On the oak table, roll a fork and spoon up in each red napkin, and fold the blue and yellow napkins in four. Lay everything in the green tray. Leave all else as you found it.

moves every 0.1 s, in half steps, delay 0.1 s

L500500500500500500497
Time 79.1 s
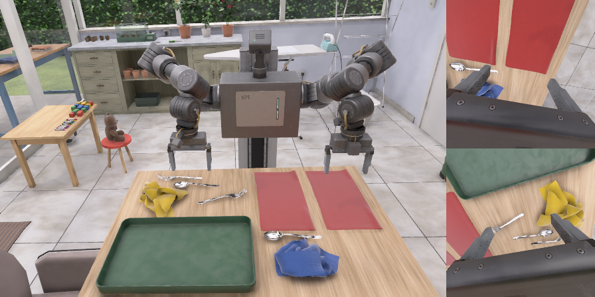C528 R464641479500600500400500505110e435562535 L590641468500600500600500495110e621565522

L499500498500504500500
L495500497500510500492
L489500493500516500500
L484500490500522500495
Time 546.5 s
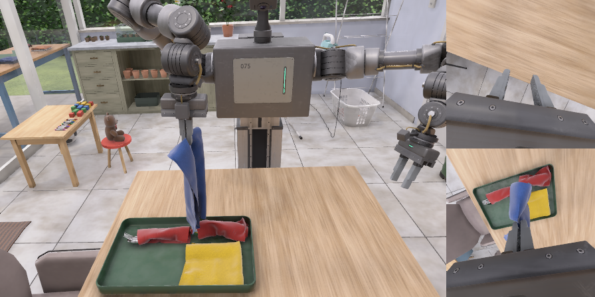C528 R468595438496600500600504494003e434513489 L622640448466593483486512598041e681562508

R422500478498500504500
R424500480498500504500e482500510
R424500480498500507500e484504506
R424500480498500507500
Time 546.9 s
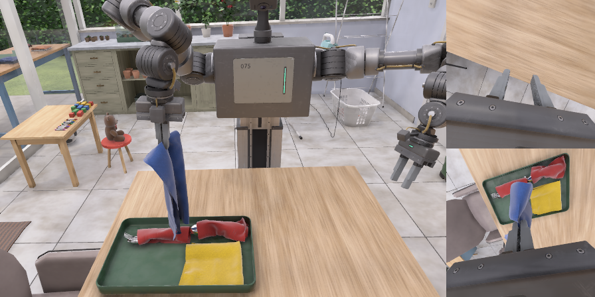C528 R453595434493600499600507494003e429514490 L622640448466593483486512598041e681562508

R422502478499500506500
R422502478499500506500
R422504478498500507500
R424504480498500507500
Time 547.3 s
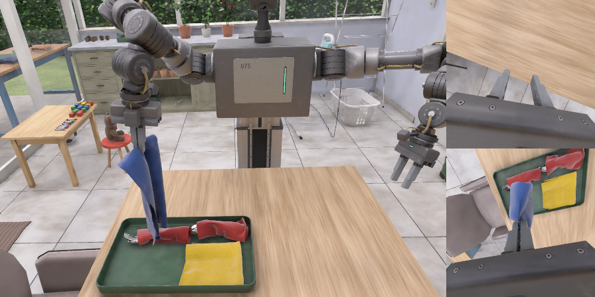C528 R438595429490599498599510494003e427516490 L622640448466593483486512598041e681562508

R424504480498500507500
R424504480499500506500
R422504481499500506500
R423506483499500506500
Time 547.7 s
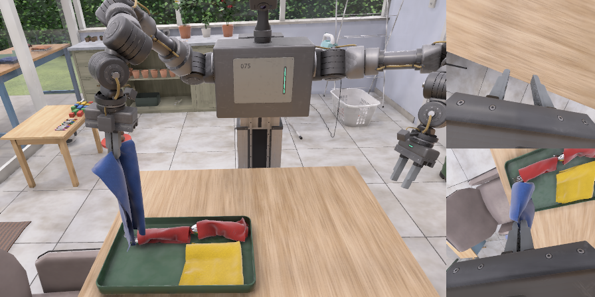C528 R421596425486599497599514494003e425519488 L622640448466593483486512598041e681562508

R425506484498500507500
R426506486
R425508487498500504500
R423512488498500504500
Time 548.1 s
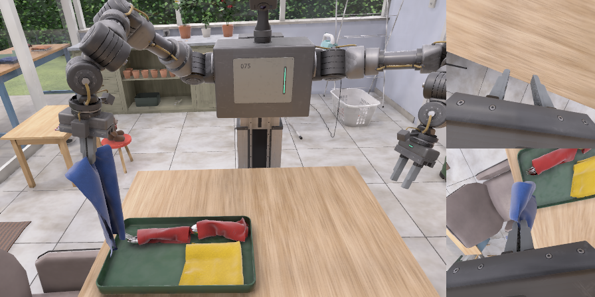C528 R408597422483598497598517494003e423523486 L622640448466593483486512598041e681562508

R423516488
R424520490500500503500
R426524492
R434522492500500503500
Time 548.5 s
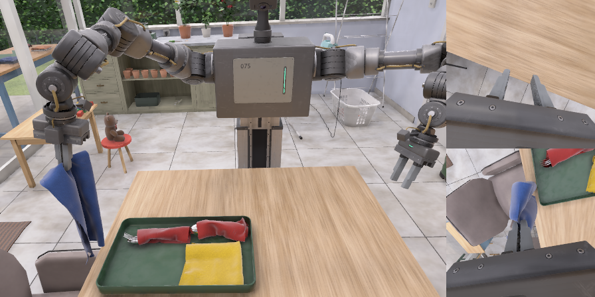C528 R393600419481598496598519494003e420531482 L622640448466593483486512598041e681562508

R442520493
R456514494500500503500
R470512499e511542475
R486506499e507522489
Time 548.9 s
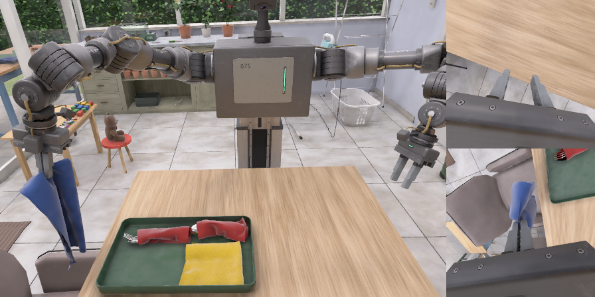C528 R381604418480598496598520494003e421541476 L622640448466593483486512598041e681562508

Re503506497
hold
hold
hold
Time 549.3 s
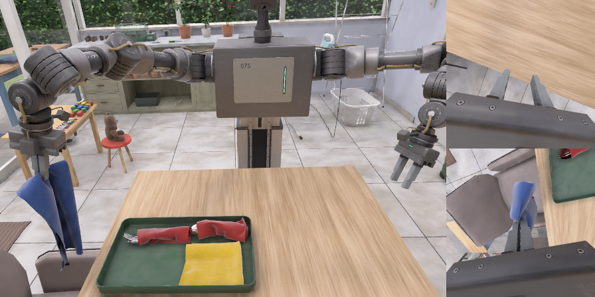C528 R379605418480598496598520494003e422544475 L622640448466593483486512598041e681562508

hold
hold
hold
hold
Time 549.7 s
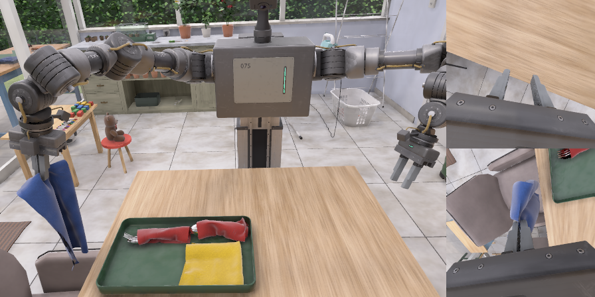C528 R379605417480598496598520494003e422544475 L622640448466593484486512598041e681562508

hold
hold
hold
hold
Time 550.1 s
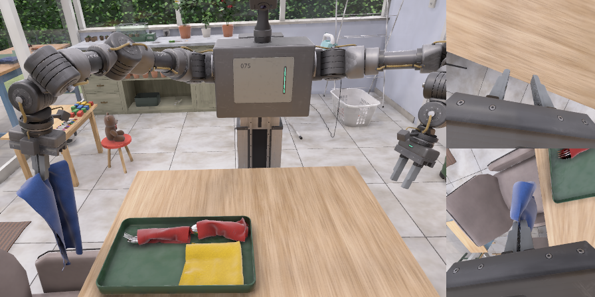C528 R379605418480598496598520494003e422544475 L622640448466593484486512598041e681562508

hold
hold
hold
hold
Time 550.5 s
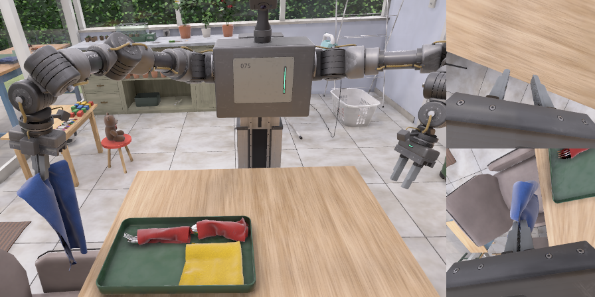C528 R379605418480598496598520494003e422544475 L622640448466593483486512598041e681562508

hold
hold
hold
hold
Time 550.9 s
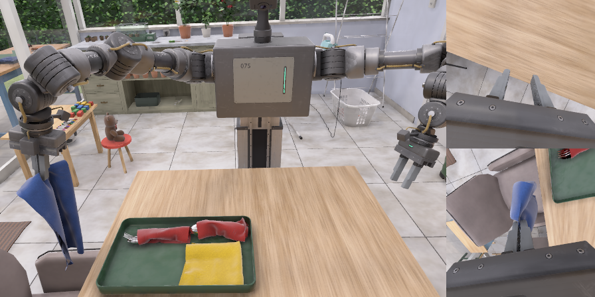C528 R379605418480598496598520494003e422544475 L622640448466593483486512598041e681562508

hold
hold
hold
hold
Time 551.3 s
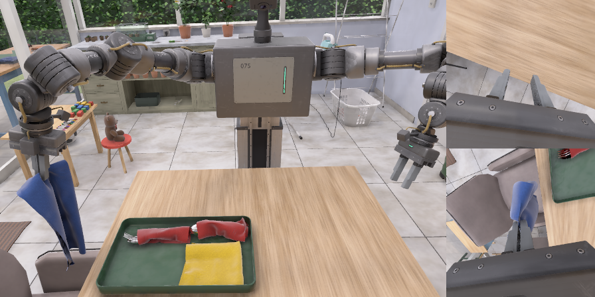C528 R379605418480598496598520494003e422544475 L622640448466593484486512598041e681562508

hold
hold
hold
hold
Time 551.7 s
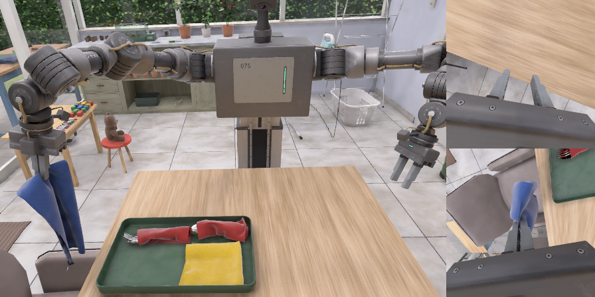C528 R379605418480598496598520494003e422544475 L622640448466593484486512598041e681562508

hold
hold
hold
R497500500e500502497 Le500496500
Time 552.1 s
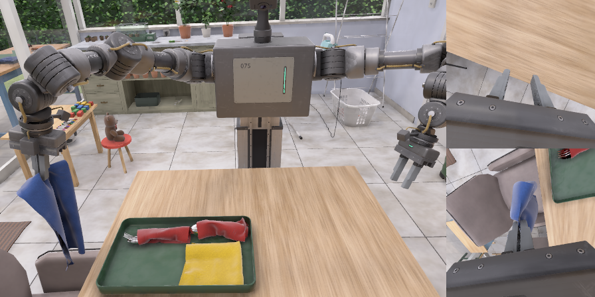C528 R379605418480598496598520494003e422544475 L622640448466593483486512598041e681562508

R497502500e494496499 L500502500e500490497
R499502498e485484504 Le499482496
Re476476509 Le499478496
Re473472512 Le498474494
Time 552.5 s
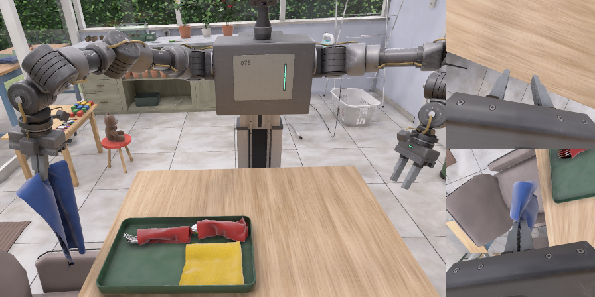C528 R379605417479598496598520494003e421543475 L622640448466593484486512598041e681561508

Re473472512 Le499472493
Re476472509 L500500500e498472494
Re481476508 Le498474494
R500500500e482480507 Le498476494
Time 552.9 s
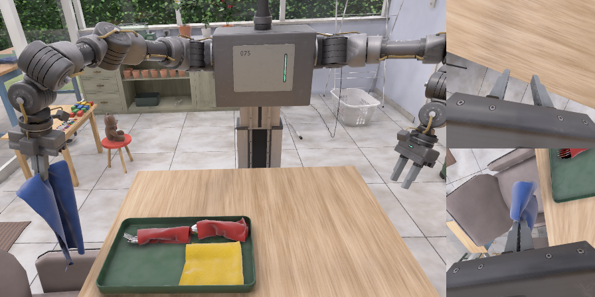C528 R379605417479598496598520494003e417537477 L622640448466593483486512598041e681555506

R500498500e487484506 L500498500e499480496
Re493486504 Le500486497
hold
hold
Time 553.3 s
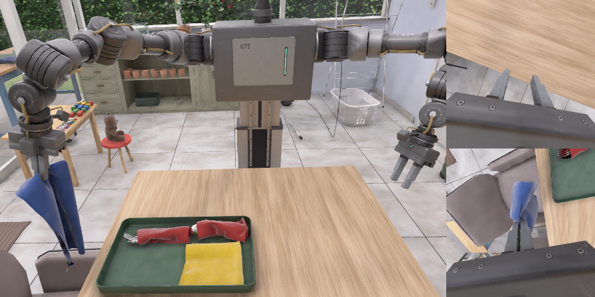C528 R379605417480598496598520494003e414534478 L622640448466593484486512598041e680551505

hold
hold
R504500499500500497500
R510502500501500494500
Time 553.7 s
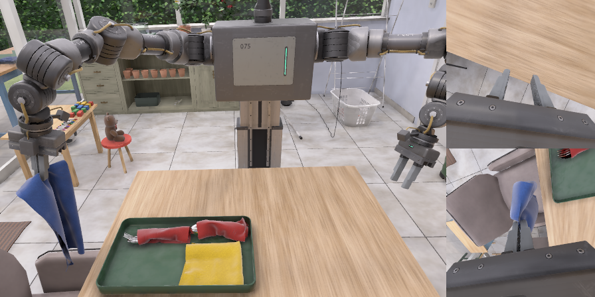C528 R379605417480598496598520494003e414534478 L622640448466593483486512598041e680551505

R514504499501500492500
R517504499502500490500 L500500500
R522506498501500489500
R523506496503500487500
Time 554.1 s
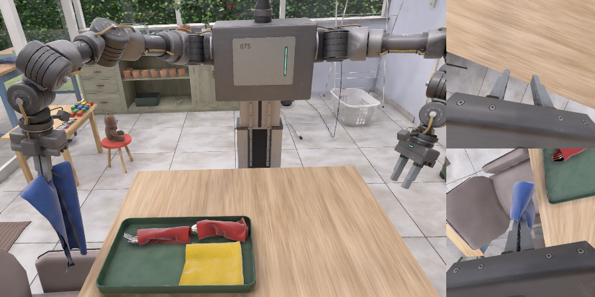C528 R382606417485599497599514494003e416535476 L622640448466593483486512598041e680551505

R522506498501500486500e514506489
R523506496503500487500e512504490
R524506498503500487500e508502494
R524508498503498487500e512510490
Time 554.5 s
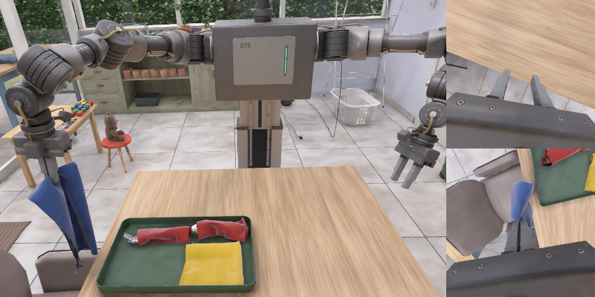C528 R387607416494600498600506494003e418536474 L622640448466593483486512598041e680551505

R520506499501500489500e509510492
R516504497501500489500e508506494
R513502497501500492500e506504495
R510502500501500494500e505504496
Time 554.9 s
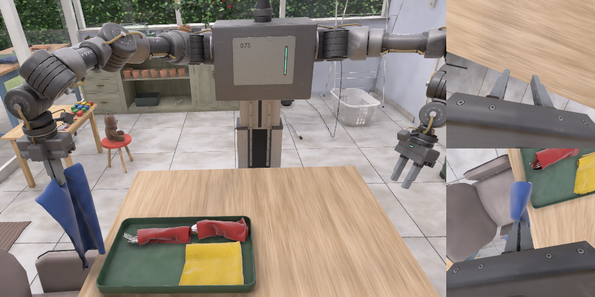C528 R391608416502600499600498495003e421538472 L622640448466593483486512598041e680551505

hold
hold
hold
hold
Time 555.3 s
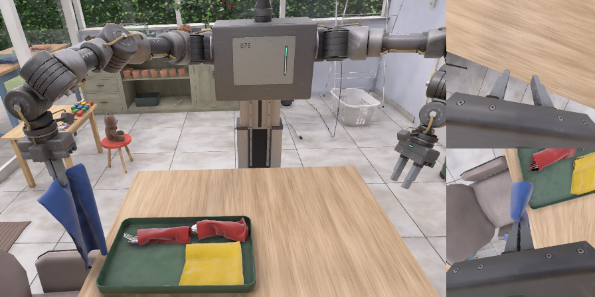C528 R392608416503600499600496494003e421538472 L622640448466593483486512598041e680551505

hold
hold
hold
hold
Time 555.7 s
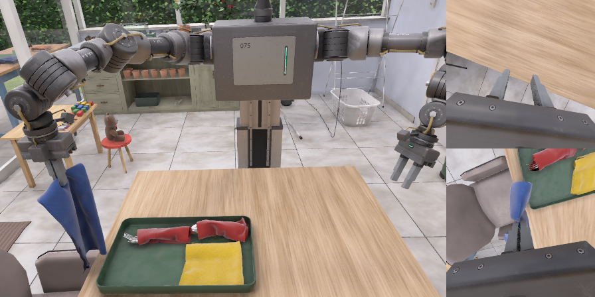C528 R392609416503600499600497494003e421538472 L622640448466593483486512598041e680551505

hold
hold
hold
hold
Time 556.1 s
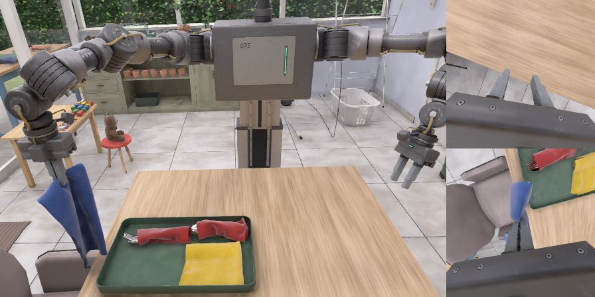C528 R392609416503600499600497494003e421538472 L622640448466593483486512598041e680551505

hold
hold
hold
hold
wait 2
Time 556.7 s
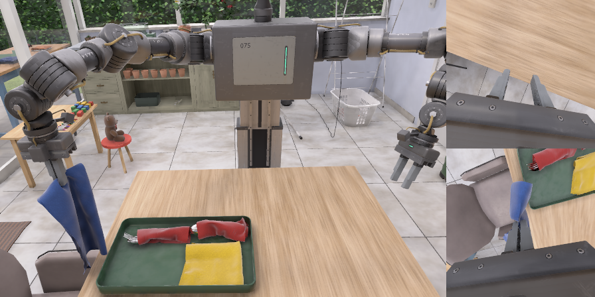C528 R392609416503600499600497494003e421538472 L622640448466593483486512598041e680551505

hold
hold
hold
hold
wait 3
